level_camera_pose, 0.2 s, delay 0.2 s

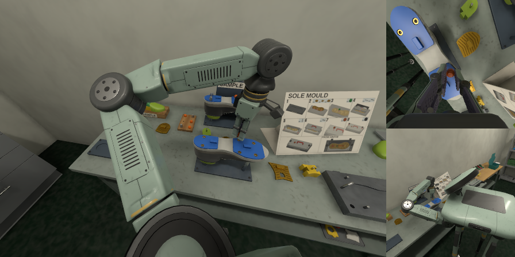R 171 340 321, 0 100 0, 65 0 76, 17. Base. Head -12 45. Camera 1349, 0 71 71, 100 0 0
R543585330500600500565500576017 B500500500 E500500

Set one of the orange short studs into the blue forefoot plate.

R544589329501600500565500576000 E499500
